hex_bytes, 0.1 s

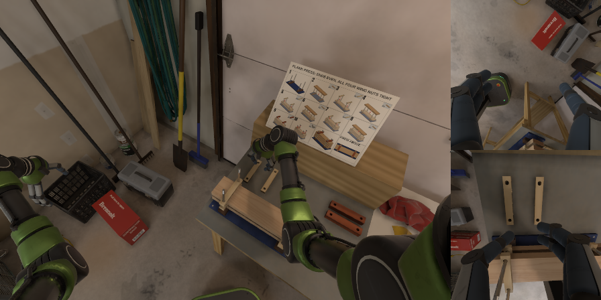R 159 813 544, 8 100 2, 87 -6 -48, 37, tips 0 -28 145, 12 26 146, -12 26 146. L -623 727 385, 0 100 0, 8 0 100, 112, tips 0 65 145, 12 -64 147, -12 -64 147. Base. Camera 977, 0 79 61, 100 0 0

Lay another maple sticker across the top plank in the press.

86F8C38B68127EA863B628008008008008008008008008007FB8007FD8008008001D2800800800800800800800800800800800800
